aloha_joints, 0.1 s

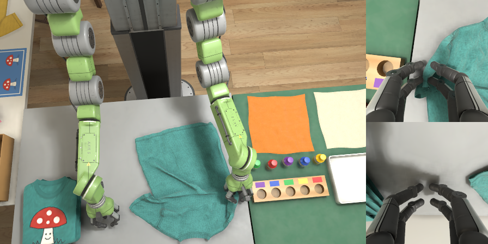R joints 2 10 17 61 162 74 62, 628 -206 23, 42 3 -91, -8 100 0, 10, tips 18 -14 147, 18 12 146, -18 14 146, -18 -14 146. L joints 12 3 19 67 25 -76 103, 589 292 24, 42 3 -91, 8 -100 0, 12, tips 18 14 146, 18 -14 147, -18 -15 147, -18 10 145. Torso joints 805. Base. Camera 651 72 1179, -32 3 -95, 10 100 0
[0.213, 0.050, 0.335, 1.177, 0.439, -1.329, 1.799, 0.10, 0.018, 0.014, 0.146, 0.018, -0.014, 0.147, -0.018, -0.015, 0.147, -0.018, 0.010, 0.145, 0.036, 0.180, 0.289, 1.056, 2.832, 1.286, 1.085, 0.08, 0.018, -0.014, 0.147, 0.018, 0.012, 0.146, -0.018, 0.014, 0.146, -0.018, -0.014, 0.146, 0.805, 0.000, 0.000, 0.000]

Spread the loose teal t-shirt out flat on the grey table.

[0.211, 0.051, 0.332, 1.175, 0.434, -1.323, 1.797, 0.10, 0.018, 0.014, 0.146, 0.018, -0.015, 0.146, -0.018, -0.014, 0.146, -0.018, 0.012, 0.146, 0.035, 0.181, 0.288, 1.055, 2.834, 1.283, 1.086, 0.10, 0.019, -0.014, 0.147, 0.018, 0.015, 0.147, -0.018, 0.014, 0.146, -0.018, -0.014, 0.146, 0.805, 0.000, 0.000, 0.000]
